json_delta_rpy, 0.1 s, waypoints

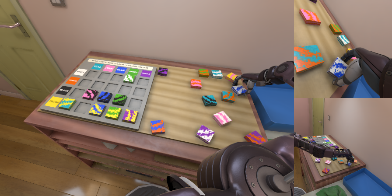R 263 -676 910, 1 0 -100, 95 -32 1, 61, tips 12 2 104, 20 76 105, 5 76 105, -9 34 56, -18 34 49. Base. Head -31 50. Camera 116 -44 1373, 56 -33 -76, -52 -86 0

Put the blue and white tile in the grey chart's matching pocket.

{"arm": {"position": {"x": -0.4, "y": -0.3, "z": -1.6}, "rotation": {"roll": 0.0, "pitch": 0.5, "yaw": 0.5}, "grip": 0.46, "thumb": {"thumb_x": 0.6, "thumb_y": 13.6, "thumb_z": 0.0}, "index": {"index_x": 0.0, "index_y": -12.7, "index_z": 0.0}, "middle": {"middle_x": 0.0, "middle_y": -12.6, "middle_z": 0.0}, "ring": {"ring_x": 0.0, "ring_y": 0.2, "ring_z": -0.8}, "little": {"little_x": 0.2, "little_y": 0.0, "little_z": 0.0}}, "base": {"forward": -0.1, "left": 0.1, "turn_left": 0.0}, "head": {"pan": 1.0, "tilt": -0.2}}
